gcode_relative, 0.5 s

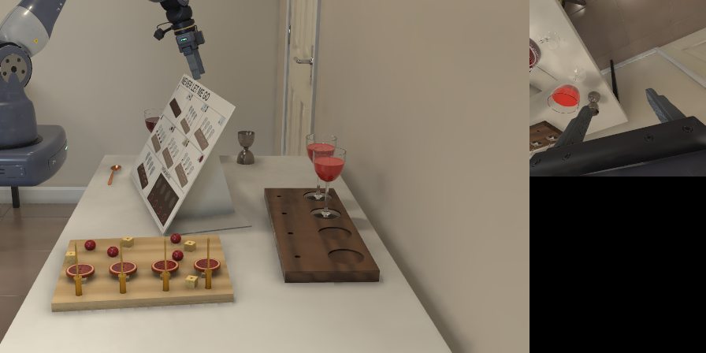R 495 424 1052, 31 -3 -95, 10 99 1, 88. Base. Camera 536 -1471 1348, 8 95 -31, 100 -8 3

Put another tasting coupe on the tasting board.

G91 G1 X-0.4 Y-0.6 Z0.5
M100 (base) 13.2 -69.5 0.3
